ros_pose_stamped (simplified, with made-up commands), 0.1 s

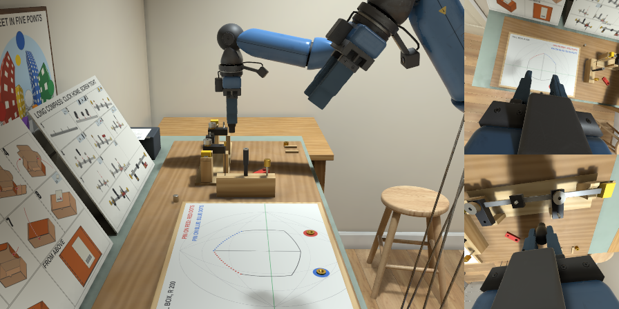R 610 -304 139, -1 1 -100, 6 -100 -1, 22. L 458 257 320, 59 0 -81, 0 -100 0, 40. Base. Camera 574 1010 475, 3 -95 -32, -100 -3 -1
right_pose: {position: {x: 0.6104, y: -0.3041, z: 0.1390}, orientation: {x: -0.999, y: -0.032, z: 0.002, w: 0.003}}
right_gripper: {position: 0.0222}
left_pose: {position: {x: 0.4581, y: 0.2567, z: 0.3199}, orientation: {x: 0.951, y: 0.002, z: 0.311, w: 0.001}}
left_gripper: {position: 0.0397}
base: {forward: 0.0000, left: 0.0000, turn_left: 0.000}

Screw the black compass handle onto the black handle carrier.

right_pose: {position: {x: 0.6182, y: -0.2984, z: 0.1455}, orientation: {x: -0.977, y: -0.213, z: 0.001, w: 0.003}}
right_gripper: {position: 0.0004}
left_pose: {position: {x: 0.4576, y: 0.2568, z: 0.3201}, orientation: {x: 0.950, y: 0.002, z: 0.311, w: 0.001}}
base: {forward: 0.0002, left: -0.0001, turn_left: 0.000}
